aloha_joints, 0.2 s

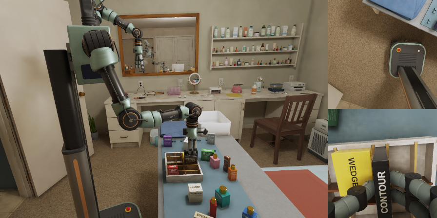R joints 10 8 84 8 -95 111, 467 -291 124, -2 0 -100, -36 -93 1, 13, tips 0 -15 145, 12 15 146, -12 15 147. L joints -3 145 129 -44 56 -65, 375 323 542, 0 0 -100, 0 -100 0, 126, tips 0 75 145, 12 -74 147, -12 -74 147. Torso joints 922. Base. Camera 35 -1016 633, 35 89 -30, 93 -37 -3
[-0.059, 2.529, 2.243, -0.761, 0.982, -1.126, 1.00, 0.000, 0.075, 0.145, 0.012, -0.074, 0.147, -0.012, -0.074, 0.147, 0.169, 0.140, 1.472, 0.135, -1.662, 1.929, 0.10, 0.000, -0.015, 0.145, 0.012, 0.015, 0.146, -0.012, 0.015, 0.147, 0.922, 0.000, 0.000, 0.000]

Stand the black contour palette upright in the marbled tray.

[-0.060, 2.528, 2.243, -0.761, 0.982, -1.126, 1.00, 0.000, 0.075, 0.145, 0.012, -0.074, 0.147, -0.012, -0.074, 0.147, 0.169, 0.138, 1.466, 0.133, -1.655, 1.928, 0.00, 0.000, -0.006, 0.142, 0.012, 0.008, 0.144, -0.012, 0.009, 0.145, 0.922, 0.000, 0.000, 0.000]
